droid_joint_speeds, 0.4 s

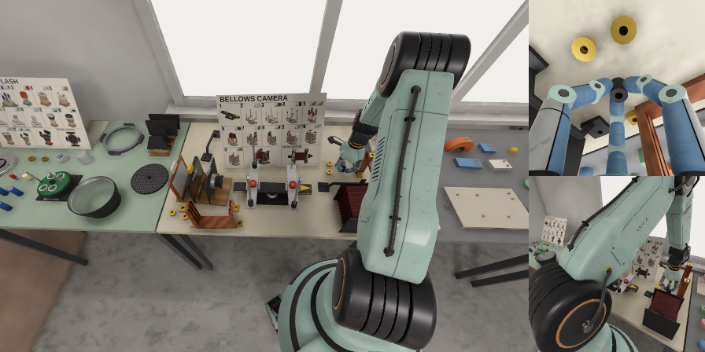R joints 44 50 98 8 28 43, 364 -366 34, 1 0 -100, -5 -100 0, 14, tips 0 -14 146, 14 9 146, -13 7 146. Torso joints 310. Base. Camera 33 177 771, 50 -26 -83, -46 -89 0

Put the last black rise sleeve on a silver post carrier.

[-0.06, -0.45, 0.15, -0.07, 0.29, 0.02, 1.00, 0.000, 0.000, 0.000, 0.000, 0.000, 0.000, 0.000, 0.000, 0.000, 0.000, 0.000, 0.000, 0.000]
